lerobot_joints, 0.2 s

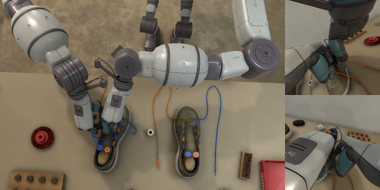R joints 141 52 -100 100 -98 61 -114, 837 -186 74, -12 32 -94, 98 -11 -17, 0, tips 24 48 133, 28 66 135, 9 56 79. L joints 124 18 -82 99 38 -83 81, 840 -148 82, 24 -9 -97, -97 2 -25, 4, tips 24 -41 134, 27 -76 135, 8 -54 93. Torso joints 246. Base. Camera 980 5 1023, -27 -6 -96, -16 99 -1
{"right_j1.pos": 140.5, "right_j2.pos": 51.9, "right_j3.pos": -99.6, "right_j4.pos": 100.2, "right_j5.pos": -97.8, "right_j6.pos": 61.1, "right_j7.pos": -114.4, "right_grip.pos": 0, "right_thumb_x.pos": 23.9, "right_thumb_y.pos": 47.6, "right_thumb_z.pos": 132.9, "right_index_x.pos": 27.6, "right_index_y.pos": 66.3, "right_index_z.pos": 135.4, "right_middle_x.pos": 8.6, "right_middle_y.pos": 55.6, "right_middle_z.pos": 78.7, "left_j1.pos": 124.3, "left_j2.pos": 17.7, "left_j3.pos": -81.6, "left_j4.pos": 99.4, "left_j5.pos": 38.2, "left_j6.pos": -83.3, "left_j7.pos": 80.9, "left_grip.pos": 3, "left_thumb_x.pos": 24.3, "left_thumb_y.pos": -41.0, "left_thumb_z.pos": 133.5, "left_index_x.pos": 26.9, "left_index_y.pos": -75.6, "left_index_z.pos": 135.4, "left_middle_x.pos": 8.4, "left_middle_y.pos": -54.5, "left_middle_z.pos": 93.1, "t1.pos": 245.7, "forward.pos": 0.0, "left.pos": 0.0, "turn_left.pos": 0.0}

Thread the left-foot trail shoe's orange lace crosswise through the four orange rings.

{"right_j1.pos": 140.4, "right_j2.pos": 51.6, "right_j3.pos": -99.6, "right_j4.pos": 100.2, "right_j5.pos": -98.0, "right_j6.pos": 61.0, "right_j7.pos": -114.1, "right_grip.pos": 0, "right_thumb_x.pos": 24.3, "right_thumb_y.pos": 51.5, "right_thumb_z.pos": 131.2, "right_index_x.pos": 28.2, "right_index_y.pos": 61.7, "right_index_z.pos": 132.7, "right_middle_x.pos": 8.6, "right_middle_y.pos": 55.9, "right_middle_z.pos": 78.9, "left_j1.pos": 124.3, "left_j2.pos": 17.5, "left_j3.pos": -82.6, "left_j4.pos": 99.2, "left_j5.pos": 38.1, "left_j6.pos": -82.7, "left_j7.pos": 81.6, "left_grip.pos": 3, "left_thumb_x.pos": 24.2, "left_thumb_y.pos": -41.0, "left_thumb_z.pos": 133.9, "left_index_x.pos": 26.8, "left_index_y.pos": -75.4, "left_index_z.pos": 134.7, "left_middle_x.pos": 8.4, "left_middle_y.pos": -54.5, "left_middle_z.pos": 93.2, "t1.pos": 247.0, "forward.pos": 0.0, "left.pos": 0.0, "turn_left.pos": 0.0}
